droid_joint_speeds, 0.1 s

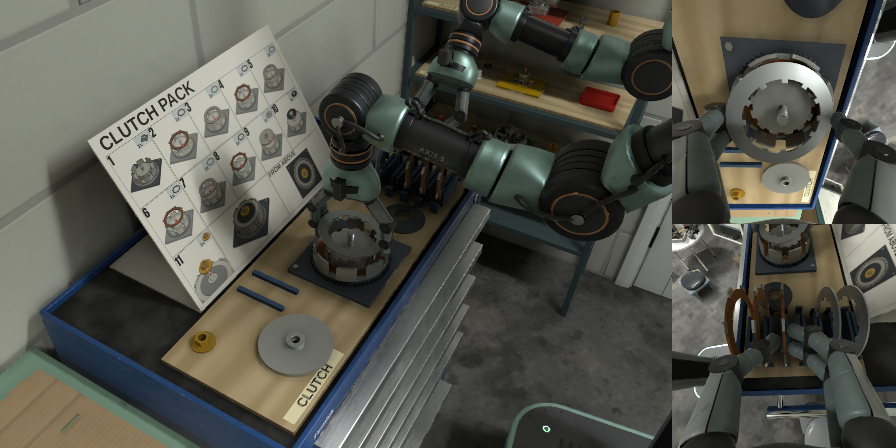R joints 17 1 87 46 -94 14, 528 -81 109, 9 70 -71, 99 -12 0, 6, tips 0 -12 146, 12 12 147, -12 11 147. L joints 30 -5 71 -5 -103 -5, 569 195 69, -2 0 -100, -99 13 2, 95, tips 0 61 145, 12 -52 146, -12 -51 146. Torso joints 943. Base. Camera 302 886 757, 29 -69 -67, -92 -40 1

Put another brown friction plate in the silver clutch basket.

[0.00, 0.00, 0.00, 0.00, 0.00, 0.00, 1.00, 0.000, 0.028, 0.001, 0.000, -0.037, -0.001, 0.000, -0.023, 0.000, 0.00, 0.00, 0.00, 0.00, 0.00, 0.00, 0.21, 0.000, 0.013, -0.002, 0.000, -0.020, 0.000, 0.000, -0.019, 0.000, 0.000, 0.000, 0.000, 0.00]
